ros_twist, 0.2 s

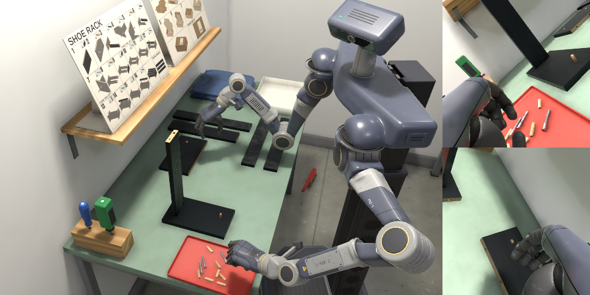R 481 -259 162, 0 0 -100, 97 26 0, 51, tips 15 14 124, 21 79 126, 4 80 125, -13 80 122, -27 82 109. L 403 288 74, 35 -30 -89, -68 57 -46, 7, tips 18 -31 106, 18 -63 108, 6 -43 74, -10 -40 66, -21 -39 60. Base. Camera 475 1017 1093, -2 -79 -62, -100 3 0

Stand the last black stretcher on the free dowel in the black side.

right_twist: {linear: {x: 0.001, y: -0.046, z: -0.023}, angular: {x: -0.01, y: 0.01, z: 0.26}}
right_gripper: {position: 0.067}
right_thumb: {thumb_x: 0.000, thumb_y: -0.060, thumb_z: 0.000}
right_index: {index_x: 0.000, index_y: 0.060, index_z: 0.000}
right_middle: {middle_x: 0.000, middle_y: 0.057, middle_z: 0.000}
right_ring: {ring_x: 0.000, ring_y: 0.060, ring_z: 0.000}
right_little: {little_x: 0.000, little_y: 0.048, little_z: -0.005}
left_twist: {linear: {x: -0.001, y: 0.008, z: -0.002}, angular: {x: 0.00, y: 0.00, z: 0.00}}
left_gripper: {position: 0.008}
left_thumb: {thumb_x: 0.000, thumb_y: 0.000, thumb_z: 0.000}
left_index: {index_x: 0.000, index_y: 0.000, index_z: 0.000}
left_middle: {middle_x: 0.000, middle_y: 0.000, middle_z: 0.000}
left_ring: {ring_x: 0.000, ring_y: 0.000, ring_z: 0.000}
left_little: {little_x: 0.000, little_y: 0.000, little_z: 0.000}
cmd_vel: {linear: {x: 0.000, y: 0.000}, angular: {z: 0.00}}
